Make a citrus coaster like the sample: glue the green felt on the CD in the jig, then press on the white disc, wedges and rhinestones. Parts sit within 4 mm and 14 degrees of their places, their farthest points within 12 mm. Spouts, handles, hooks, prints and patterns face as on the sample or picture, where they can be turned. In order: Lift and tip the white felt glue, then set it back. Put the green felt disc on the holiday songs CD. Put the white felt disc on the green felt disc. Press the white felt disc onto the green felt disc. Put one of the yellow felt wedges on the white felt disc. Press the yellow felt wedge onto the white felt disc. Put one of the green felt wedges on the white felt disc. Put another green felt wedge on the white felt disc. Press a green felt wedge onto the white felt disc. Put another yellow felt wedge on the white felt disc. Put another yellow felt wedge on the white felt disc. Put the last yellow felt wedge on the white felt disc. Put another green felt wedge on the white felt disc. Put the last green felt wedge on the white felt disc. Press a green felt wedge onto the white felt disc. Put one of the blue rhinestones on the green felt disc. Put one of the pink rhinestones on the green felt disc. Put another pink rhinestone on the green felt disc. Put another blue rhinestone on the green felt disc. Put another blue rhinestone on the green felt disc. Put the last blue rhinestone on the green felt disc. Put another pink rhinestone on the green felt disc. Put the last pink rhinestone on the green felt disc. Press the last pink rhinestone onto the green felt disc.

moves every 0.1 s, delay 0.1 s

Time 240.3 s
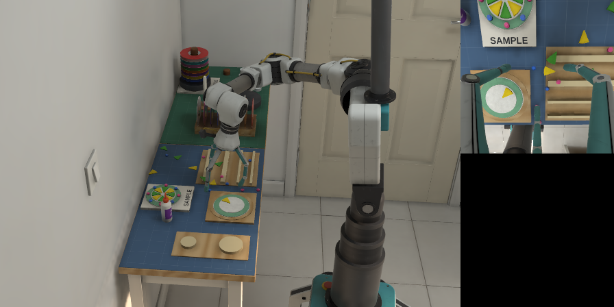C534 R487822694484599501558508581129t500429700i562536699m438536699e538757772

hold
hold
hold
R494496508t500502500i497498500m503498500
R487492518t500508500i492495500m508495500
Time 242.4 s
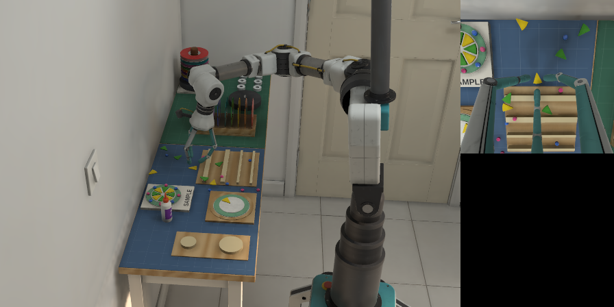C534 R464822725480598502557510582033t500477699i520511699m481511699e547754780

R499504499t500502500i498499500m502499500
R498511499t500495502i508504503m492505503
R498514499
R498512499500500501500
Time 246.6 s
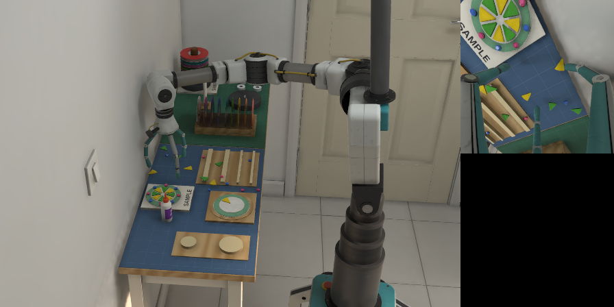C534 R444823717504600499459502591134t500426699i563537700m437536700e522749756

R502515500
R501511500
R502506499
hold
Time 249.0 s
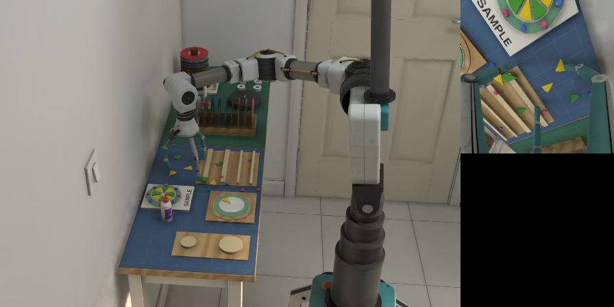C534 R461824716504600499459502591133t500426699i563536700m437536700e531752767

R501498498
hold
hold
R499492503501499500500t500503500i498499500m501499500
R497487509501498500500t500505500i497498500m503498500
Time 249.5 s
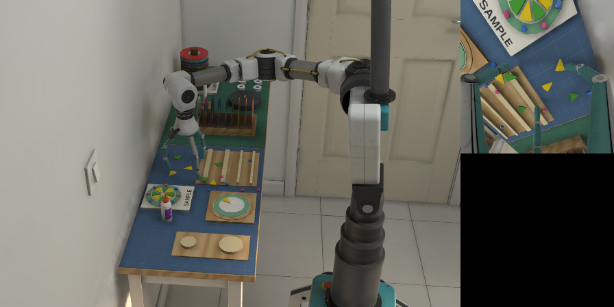C534 R461823716504600499459502591133t500426699i563537700m437536700e531751767

R492488525500497500500t500501500i501500500m500501500
R488494541500495500500t500511501i487492501m513493501
R484498553500494500500t500501500i498499500m501500500
R483499556500493500500t500509500i490495500m509494500
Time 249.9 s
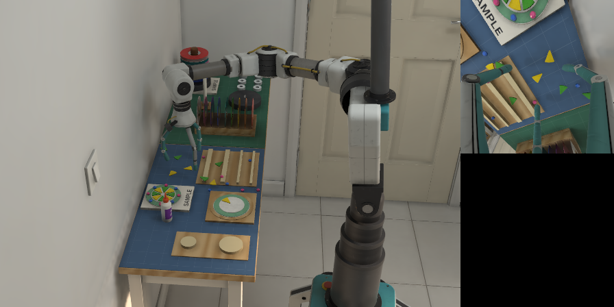C534 R457820726505600500455502589116t500435700i556532700m444532701e532749769

R482499556500493500500t500496500i505503499m495503499
R483499555501493501500
R484500551501494501500
R487501544501494501500
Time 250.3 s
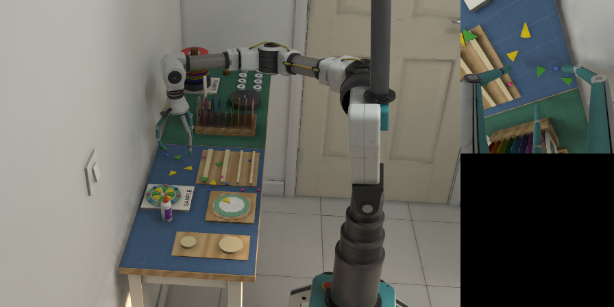C534 R451820747505600500447503585123t500432700i558534700m441534700e534747771

R491504530
R496507516
R499506505
hold
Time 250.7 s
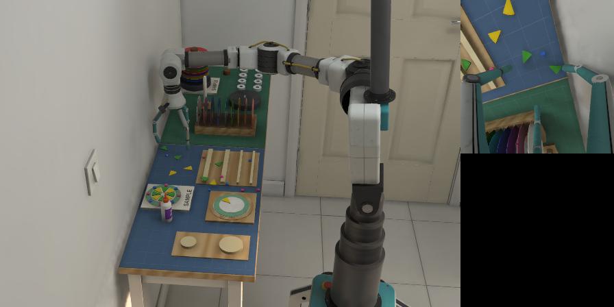C534 R448822758504600500443502582124t500432700i559534699m440535700e534747771

hold
hold
hold
R501499499
R501503499
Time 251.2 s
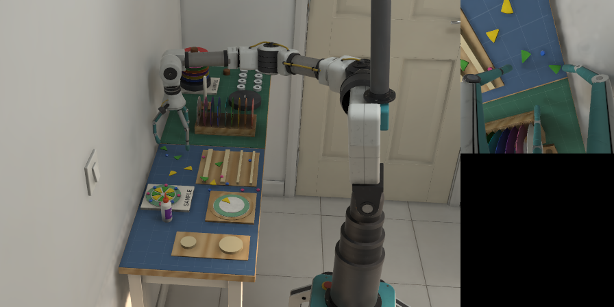C534 R448823758504600501444502583124t500432700i559534699m440535700e534747771

R501509499
R502513498
R502513499
R501509499500500500500
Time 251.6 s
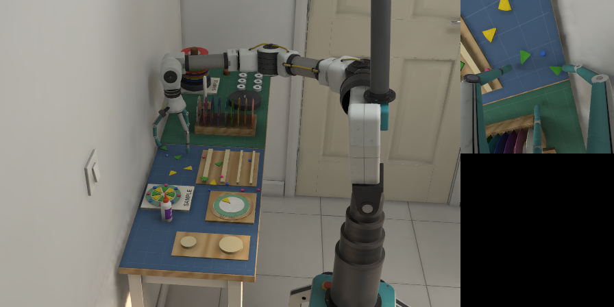C534 R448827758504600501444502583124t500432700i559534699m440535700e534748770

hold
R503500499
R508499500
R513499500i501500500
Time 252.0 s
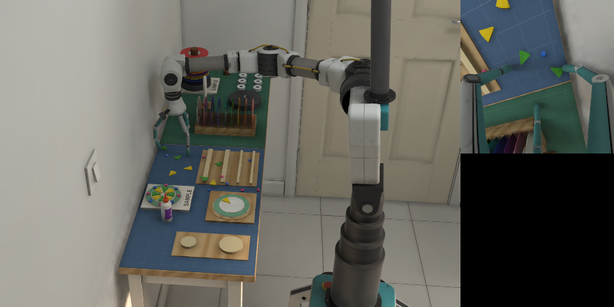C534 R448829758504600501443502582125t500432700i560535699m440535700e534749770

R516499500
R517499500i496498501
R517499500i497498501
R515499500i497498501
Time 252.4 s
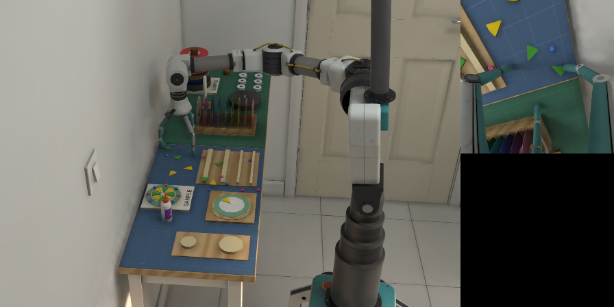C534 R453829758504600501444502582126t500432700i561536699m440535700e538750774

R514499500
R510498500
R506497500i496498501
R502494499i496498500
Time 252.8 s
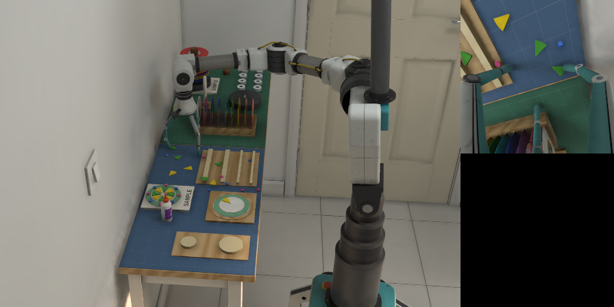C534 R458828759504600501443502582125t500432700i560535700m440535700e542750778

R501489499
R500485499i500499500
R500485499i502501500
R500489499
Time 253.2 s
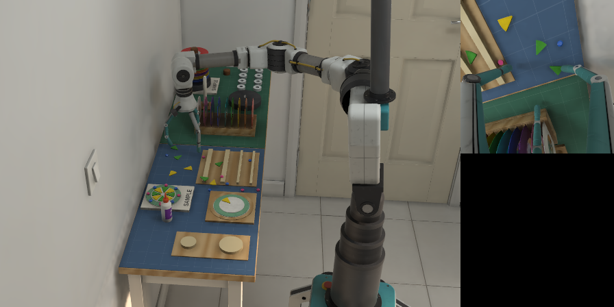C534 R458825759504600501444502582123t500432700i558533700m440535700e542749778

hold
Ri501501500
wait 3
R503491496500502500500t500497500i503501500m498501500
R506485492499506499500
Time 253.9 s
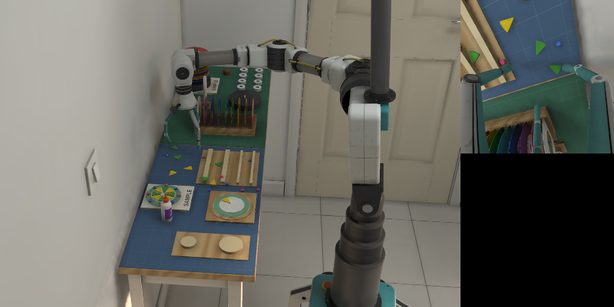C534 R458823759504600501444502582124t500432700i559534700m440535700e542748778

R516484480498517498500m498501500
R527489467496527496500
R534492458496534495500
R536492456496537494500
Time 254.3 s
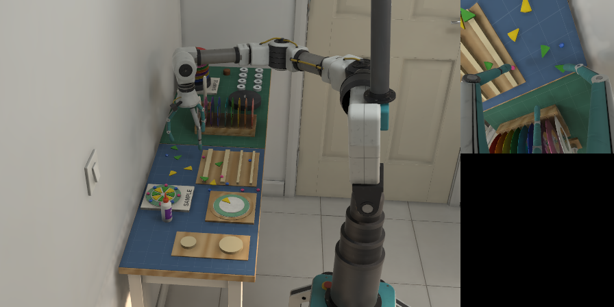C534 R463819752506600497460505591129t500429700i562535700m439536700e544747780

R536492456496538493500
R535493457496537492500
R533494460497534491500
R529495464498530492500
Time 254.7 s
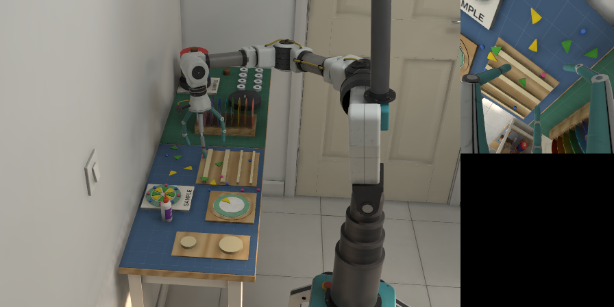C534 R475816736510599488506511599129t500429700i562535700m438536700e549750782

R521499474499521494500
R513504484499512496500
hold
hold
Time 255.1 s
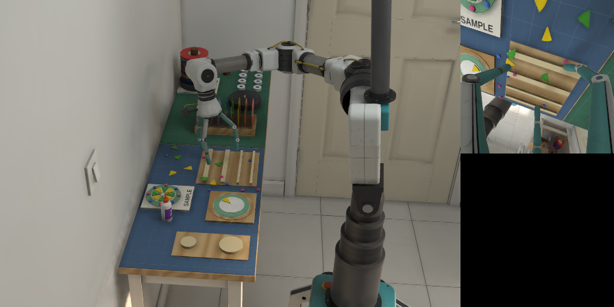C534 R484816726514598483535511593129t500429700i562535700m438536700e550752783

hold
R501499499
hold
R501500499
R502506498
R502512497501500501500e502502501
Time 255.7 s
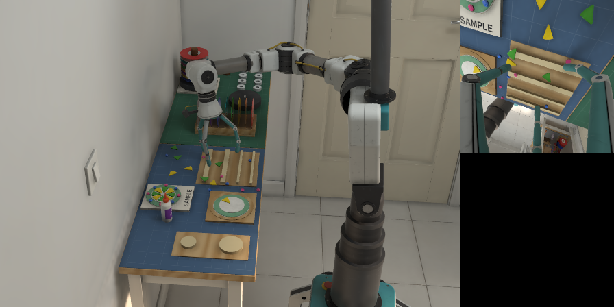C534 R484817725515597482536512593129t500429700i562535700m438536700e550752783

R503514497
R502511497
R502507497
R501503498
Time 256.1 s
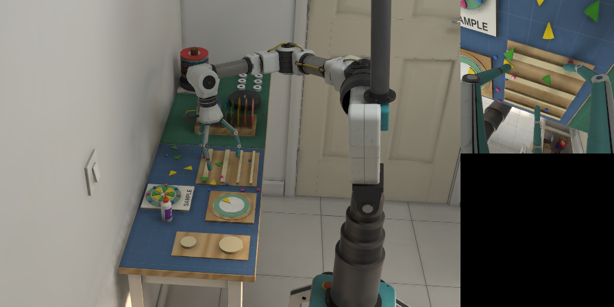C534 R485822724514598483536511593129t500429700i562535700m438536700e551753783

R500502500
R499503501
R498505503
R497504504
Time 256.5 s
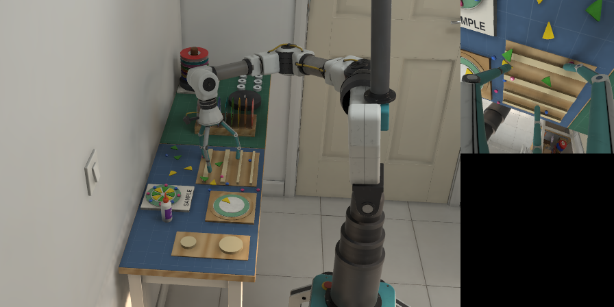C534 R485823725514598483536511593130t500429700i562535700m438536700e551754783

R494501506
R492500509
R491500510i501502500
R492500509i502502499
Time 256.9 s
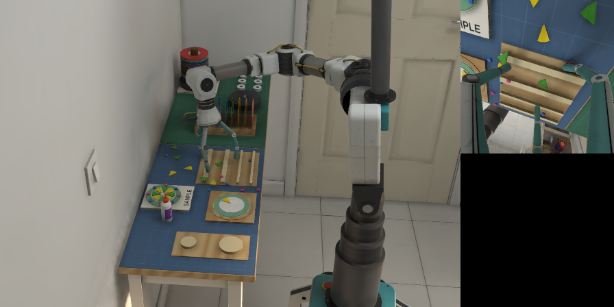C534 R483825727514598483536511593128t500429700i560534700m438536700e551754783

R494501507
R495502506i503502499
R496502506i504503500
R496501506
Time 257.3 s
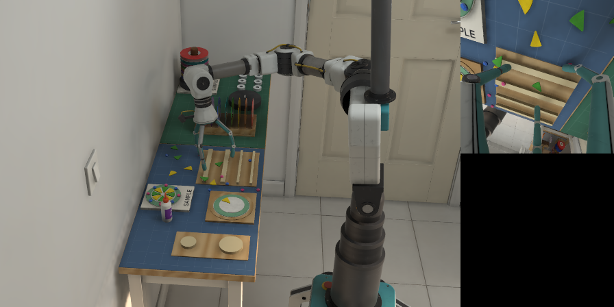C534 R480825730514598483536511593128t500429700i560535699m438536700e550754782

R497498503i501500500
R498495501i500499500
R499491500i499499500
R499487501
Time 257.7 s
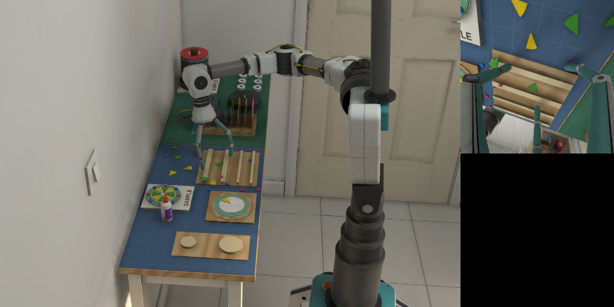C534 R479825732514598483536511593130t500429700i563536699m438536700e550754782

R499486501
R499487501
hold
hold
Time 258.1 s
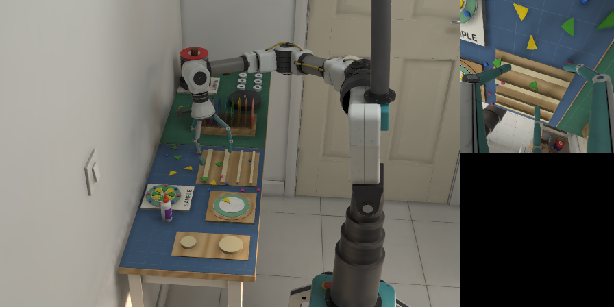C534 R478821733514598483536511593130t500429700i562536699m438536700e549752782

R501498499
hold
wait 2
R505498496505501500500t500501499i497498500m502499500
R510498493510502501500t500507499i492496500m507496500
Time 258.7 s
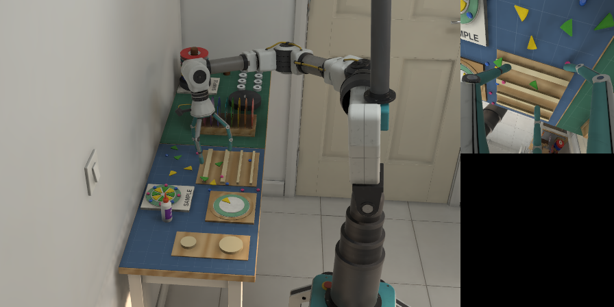C534 R478820733514598483536511593130t500429700i562536699m438536700e549752782

R516497490515503502500t500511500i489494500m510494500
R520497488519504503500t500513500i489494500m510494500
R521497487520504503500t500513500i489494500m510494500
R519499488519503503500t500512500i489494500m510494500
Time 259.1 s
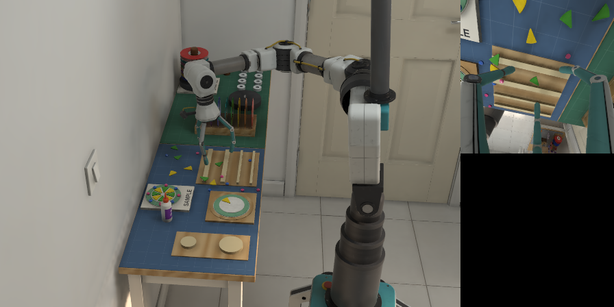C534 R482820731512599499539497592106t500440700i551530699m448530700e548750782

R515502492514502502500t500512500i490494500m510494500
R510504495509501501500t500512500i490494500m510494500
R506504498t500512500i490494500m510494500
Rt500512500i490494500m510494500
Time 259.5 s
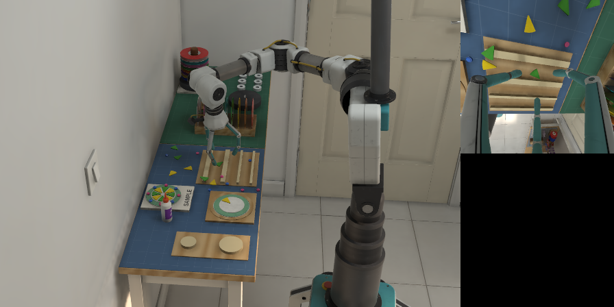C534 R488821729509598517542480589076t500457699i538522699m460523700e544749780

Rt500511500i490494500m511494500
Rt500505500i496497500m505497500
Rt500503500i496497500m505497500
R500500499t500505499i494497499m506496499
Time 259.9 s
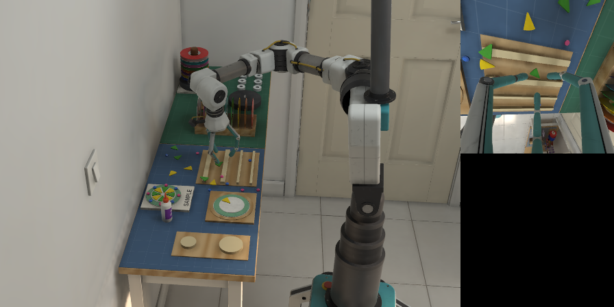C534 R488821730509598519542479588049t500470699i527516699m473516700e544749779

R501506500t500501500i498499500m502499500
R501512501m501500500
R502514502m499501500
R501511502
